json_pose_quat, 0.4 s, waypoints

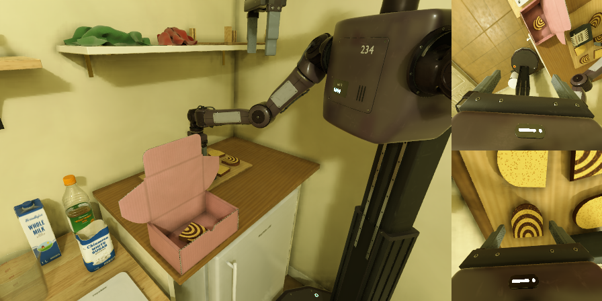R 473 -598 940, -1 0 -100, -51 86 1, 94. L 376 -7 1460, 0 0 -100, 0 -100 0, 110. Base. Camera 563 527 1472, -19 -89 -41, -98 20 0
{"right": {"position": [0.473, -0.598, 0.940], "rotation": [0.003, 0.263, -0.965, -0.002], "gripper": 0.094}, "left": {"position": [0.376, -0.007, 1.460], "rotation": [0.001, -1.000, 0.000, 0.001], "gripper": 0.110}, "base": [0.000, 0.000, 0.000]}

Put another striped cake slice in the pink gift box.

{"right": {"position": [0.472, -0.597, 0.914], "rotation": [0.003, 0.263, -0.965, -0.001]}, "left": {"rotation": [0.000, -1.000, 0.000, 0.001]}}
